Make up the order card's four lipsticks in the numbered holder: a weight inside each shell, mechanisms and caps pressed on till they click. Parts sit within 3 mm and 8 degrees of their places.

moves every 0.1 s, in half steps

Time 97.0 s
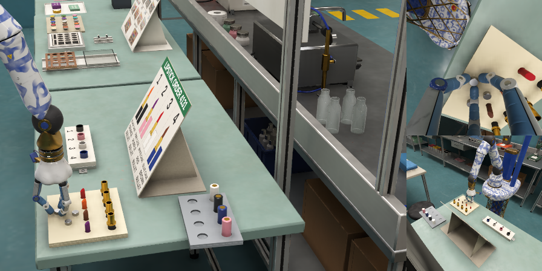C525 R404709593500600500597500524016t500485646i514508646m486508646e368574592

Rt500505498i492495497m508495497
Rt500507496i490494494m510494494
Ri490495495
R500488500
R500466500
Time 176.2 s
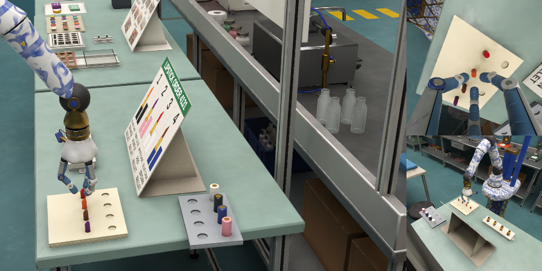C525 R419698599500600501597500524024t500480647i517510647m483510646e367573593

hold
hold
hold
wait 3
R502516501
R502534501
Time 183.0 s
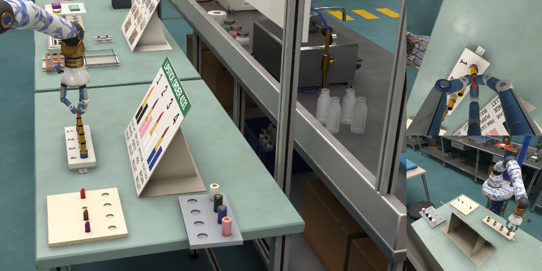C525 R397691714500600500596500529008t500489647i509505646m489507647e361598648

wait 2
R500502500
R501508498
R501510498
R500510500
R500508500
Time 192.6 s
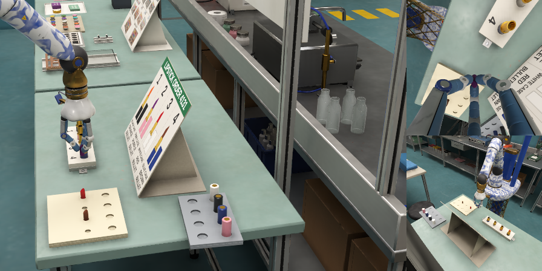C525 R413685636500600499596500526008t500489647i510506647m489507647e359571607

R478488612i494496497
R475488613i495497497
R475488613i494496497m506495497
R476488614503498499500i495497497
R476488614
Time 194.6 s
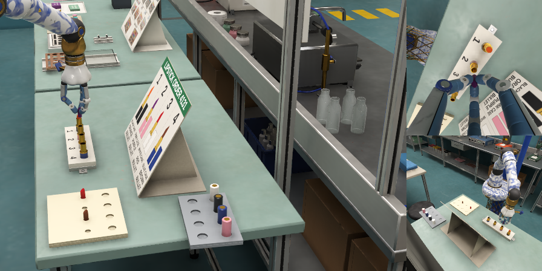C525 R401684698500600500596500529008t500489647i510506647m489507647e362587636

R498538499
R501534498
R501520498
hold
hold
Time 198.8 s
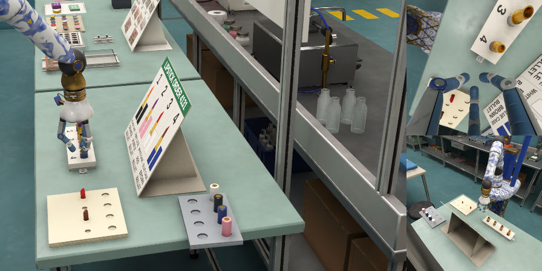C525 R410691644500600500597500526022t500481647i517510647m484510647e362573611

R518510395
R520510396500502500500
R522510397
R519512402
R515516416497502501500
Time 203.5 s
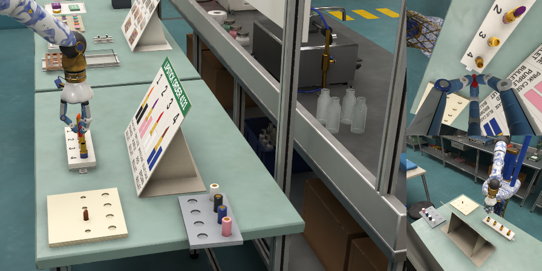C525 R408683664500600499596500527008t500489646i511506646m490506647e360574616

R485484600502498501500m506496496
R484488593
R485500572500498500500
R492512542
R497518517
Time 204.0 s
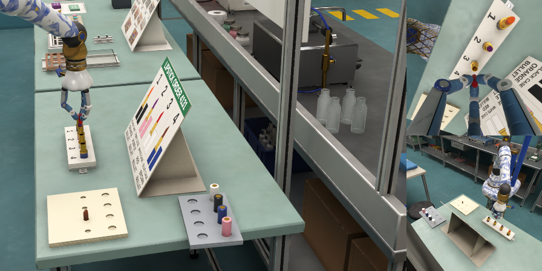C525 R405683682500600499596501529008t500489646i511506646m490506646e361580627

hold
R500502500503500499500
hold
hold
hold
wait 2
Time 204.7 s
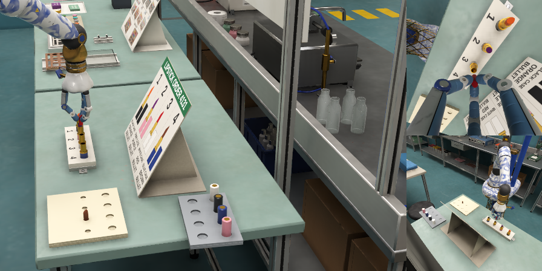C525 R405683683500600500596500529008t500489646i511506646m490506646e361580627

R501514498
R498528499
R498534499
R498532499
R500520500
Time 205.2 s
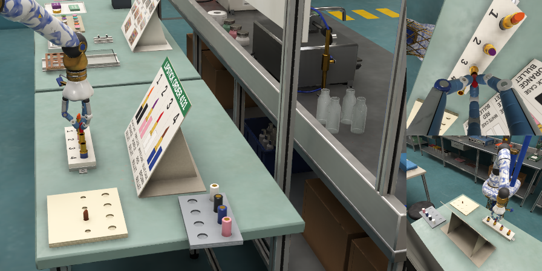C525 R405690682500600500596500529008t500489646i511506646m490506646e363582629

hold
hold
hold
R501502498
R501506498
R498508499
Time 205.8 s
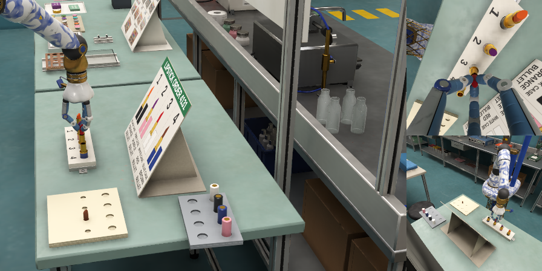C525 R405691682500600500596500529008t500489646i511506646m490506646e364583629

R498510499
R500510500
R500510500
R500508500i494496497m505495497
R500508500
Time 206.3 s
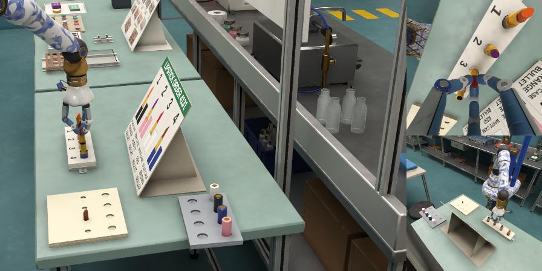C525 R404694682500600500596500529008t500489646i511506646m490506646e364584630

R500510500
R500510500
R500510500
R500510500
R500500500
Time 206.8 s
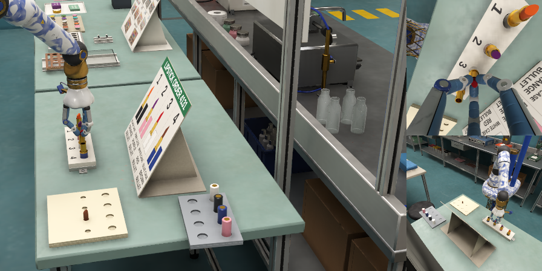C525 R405696682500600500596500529007t500489646i511506646m490505646e365585631

hold
hold
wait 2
R500500500
Rt500504498i495497498m504497498
Rt500502499i498499499m502499499
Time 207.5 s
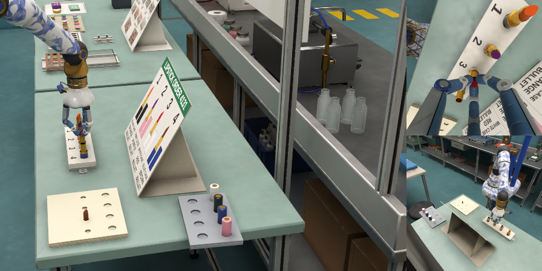C525 R405695682500600500596500529008t500488646i511506646m489505646e365584631

R498498499t500499500i501500500m499500500
R498496499t500499500i501501500m499501500
R500496500t500498500i502501500m498501500
Rt500498500i502501500m498501500
R500494500t500495500i504502500m496502500
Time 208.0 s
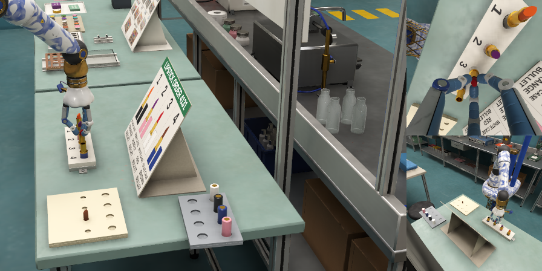C525 R405695682500600500596500529013t500486646i513507646m487507646e365584630

R500480500
R500464496i503502500m497502500
R508462467t500498500
R515474432500502500500
R518488406
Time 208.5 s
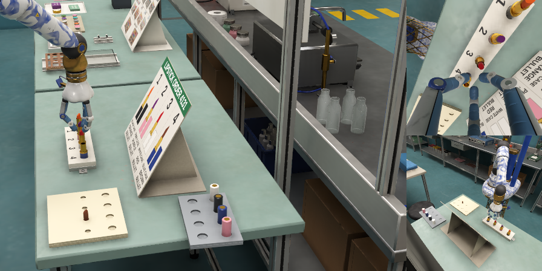C525 R406688673500600501596500528022t500481646i517509646m484509646e362579625

R519500397
R520506396497502501500
R521508394
R521508394
R521508394500502500500
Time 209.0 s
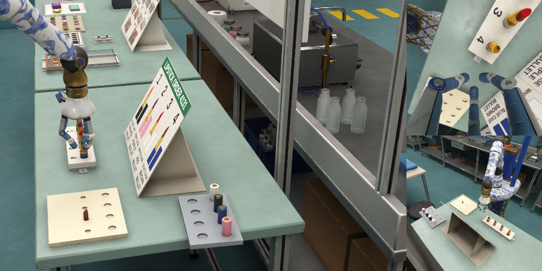C525 R411689648500600500596500527022t500481646i517509646m484509646e362573612

R521508394
R521508394
R522508397
R522508397497502501500
R521508394
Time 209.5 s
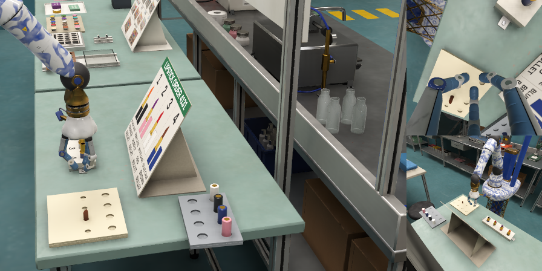C525 R417692618500600500597500526022t500481646i517509646m484509646e363571600

R521508394500502500500
R520508396500502500500
R520508396
R521512403498502499500
R517516412
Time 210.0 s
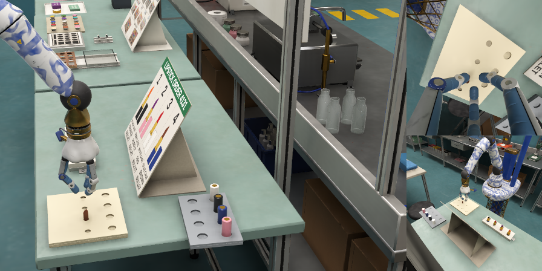C525 R422695592500600501597500524022t500481646i517509646m484509646e366572590

R511520442
R505522473
R502516492
R501506498
hold
hold
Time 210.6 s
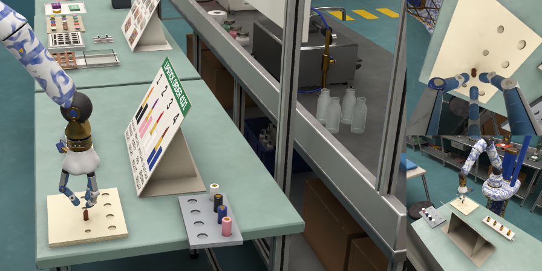C525 R423698586500600500597500524022t500481646i517509646m484509646e370574587

hold
R500500500
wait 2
R498516499
R498534499
R498540499
R500536500
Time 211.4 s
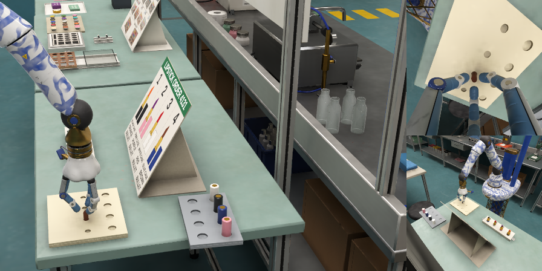C525 R423704586500600500597500524022t500481646i517509646m484509646e373577586

R500522500
hold
hold
hold
hold
hold
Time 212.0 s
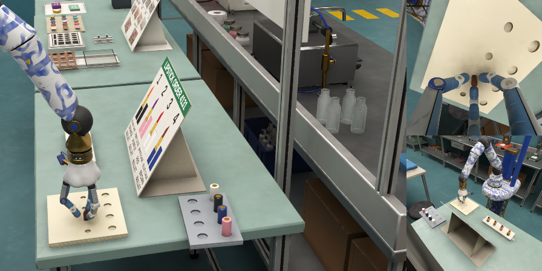C525 R423707586500600500597500524022t500481646i517509646m484509646e375578586

hold
Rt500505500i496498500m504498500
hold
Rt500505500i496498500m504498500
Rt500505500i496498500m504498500
Rt500505500i496498500m504498500
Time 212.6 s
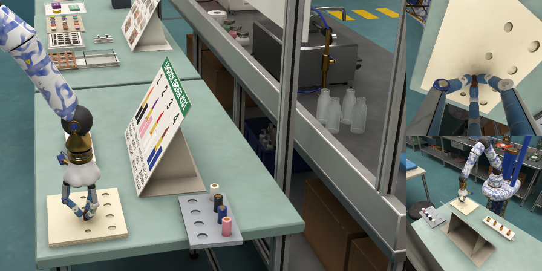C525 R423707586500600500597500524012t500487647i513507647m488507646e375578586

Rt500505500i496498500m504498500
Rt500501499i498499499m501499499
Rt500504497i494496496m506497496
Rt500505496i493495495m507496495
Ri493496496m507496496
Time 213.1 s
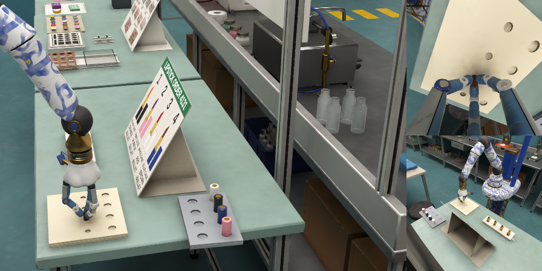C525 R423707586500600500597500524008t500489646i511506646m489506646e375578586

R500490500t500505498
R500470500i494497497
R497448512m506497497
R493432531500498500500
R490434557
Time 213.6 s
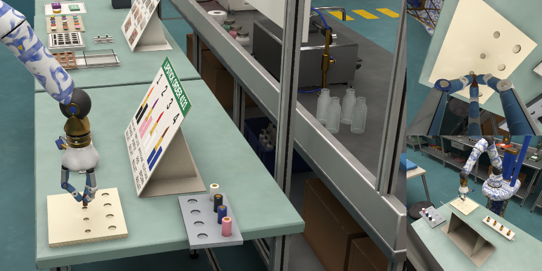C525 R422695590501600500597499525008t500489646i510506646m489506646e368574588

R485448580
R482464596499498502500
R481476603
R482482605502498501500
R481484603
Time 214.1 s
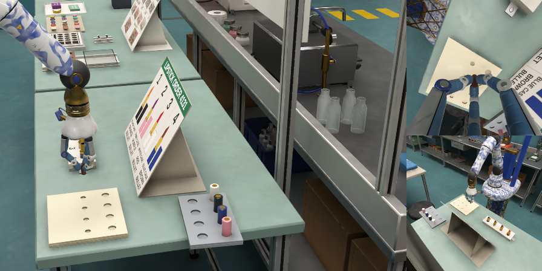C525 R418687615500600500596500526008t500489646i510506646m489506646e361570597

R482482605502498501500
R482482605
R480484604
R480484604500498500500
R482482605
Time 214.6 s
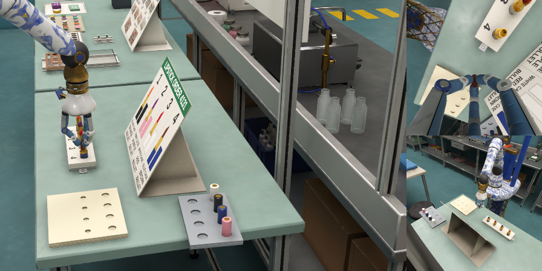C525 R413683643500600499596500528008t500489646i510506646m489506646e359571607

R482484605
R482486601502498501500
R483490592
R486500571
R492514542
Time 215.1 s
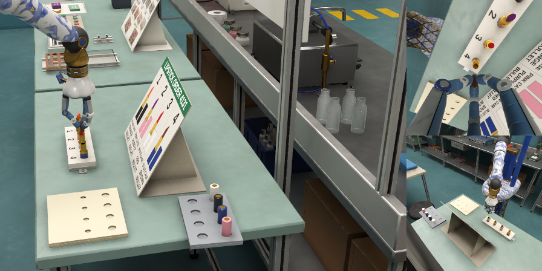C525 R409681665500600499596501529008t500489646i510506646m489506646e360574617

R497518517
hold
hold
Ri494495497
hold
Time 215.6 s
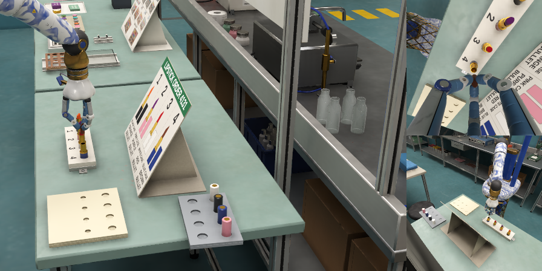C525 R409683667500600500596500529008t500489646i511506646m490506646e361576619

hold
R500500500m505496497
hold
hold
R499514497
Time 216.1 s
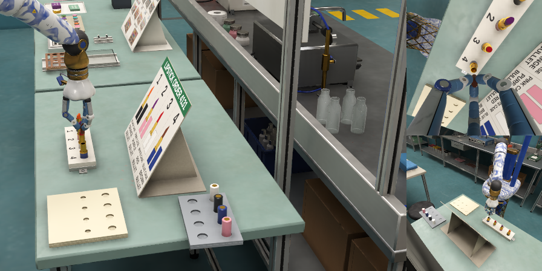C525 R409683667500600500596500529008t500489646i511506646m489506646e361576619

R498530496
R499538497
R500534500
R500520500
hold
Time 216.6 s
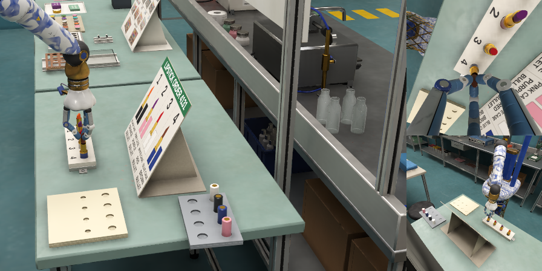C525 R408691666500600500596501529008t500489646i511506646m489506646e364578621

hold
hold
R500502500
R500506500
R500508500
R500508500
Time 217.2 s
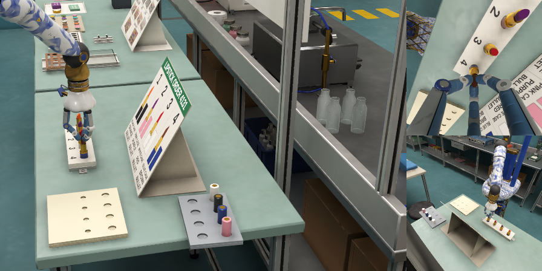C525 R408692666500600500596500529008t500489646i511506646m489506646e364579621

R498508499
R498510499
R500510500
R500510500
R500510500
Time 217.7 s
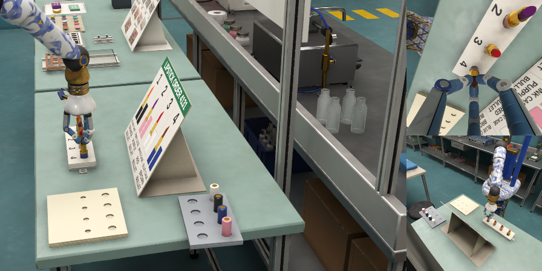C525 R408694666500600500596500529008t500489646i511506646m489506646e365580622

R500510500
R500508500
R500510500
R500500500
Rt500506497i495497497m505497498
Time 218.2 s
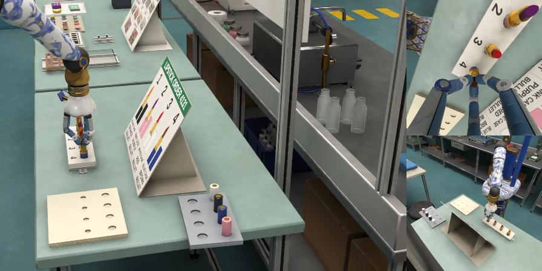C525 R408695667500600500596500529008t500489646i510506646m489505646e366580622

hold
hold
hold
hold
R500498500t500503499i497498499m503498499
Rt500499500i499500500m501500500
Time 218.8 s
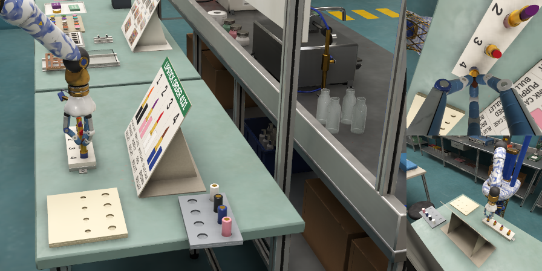C525 R408695666500600500596500529008t500489646i511506646m489506646e366580622

R500496500i501500500m499500500
Rt500498500i501501500m498501500
R500496500t500498500i502501500
R500494500t500497500i503501500m497502500
R500484500t500491500i508504500m493504500
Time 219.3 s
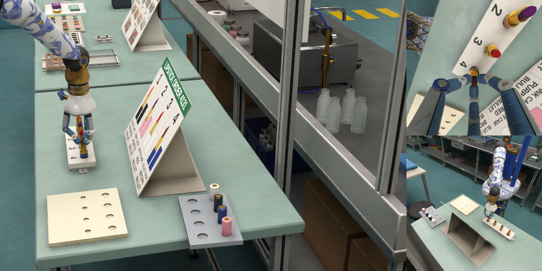C525 R408694667500600500596500529014t500486647i513507646m487507646e365580622

R500472500i507504500
R500460500m495503500
R500454500
R500462500t500499500m499501500
R501472498
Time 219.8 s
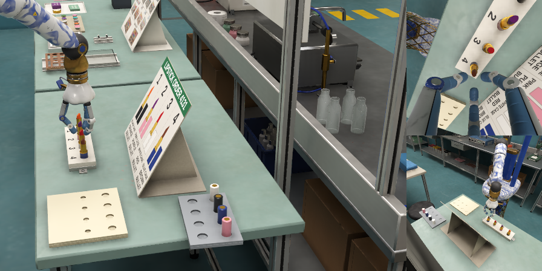C525 R408685667500600500596500529029t500478647i520511647m480511646e362576619

R501486498
hold
hold
hold
B502500500
B510500500
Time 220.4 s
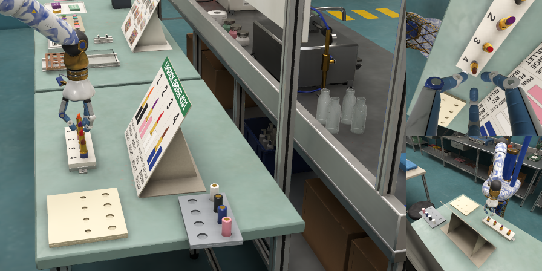C525 R408683666500600500596500529030t500477647i520511647m480511646e361576619

B520500500
B529500499
B534500499
B537500499
B536500499
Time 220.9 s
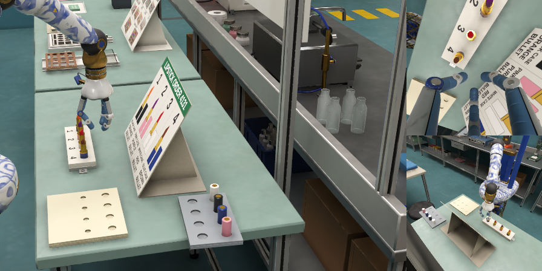C525 R423683670500600500596500528030t500477647i520511647m480511646e376576622

B531500499
B523500500
B513500500
hold
hold
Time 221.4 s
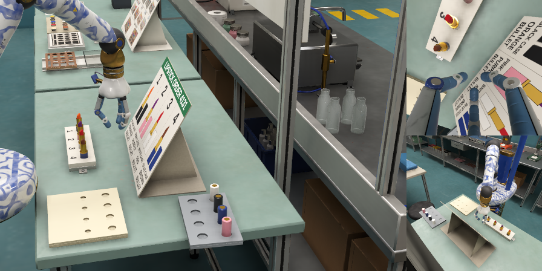C525 R433683672500600500596500528030t500477647i520511647m480511646e385576624

hold
hold
R501490498500486500500t500498500i501501500m499501500
R501482491500470500500
R506482471500464500500
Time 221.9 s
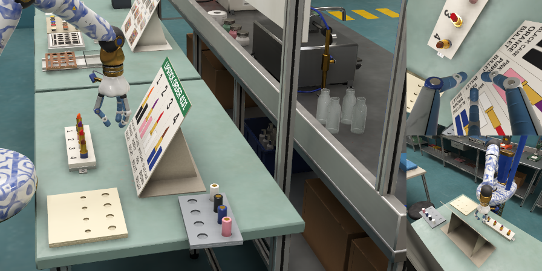C525 R433682671500600500593500538032t500476647i520512647m480512646e385575623

R510488452500462500500
R515494432500462500500i501500500
R516498421500464500500
R517502415500464500500
R520504414500464500500
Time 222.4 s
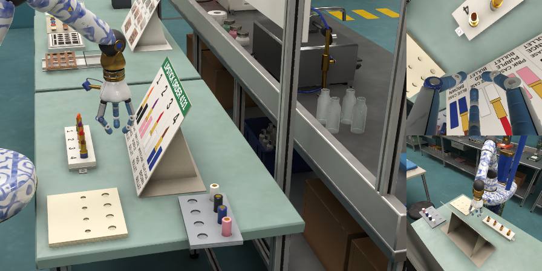C525 R436680656500600500577500564033t500475647i521512647m479512647e384571613

R520506414499462502500
R520506414499462502500
R525506415500464500500
R528504417498464499500
R532504419498464499500
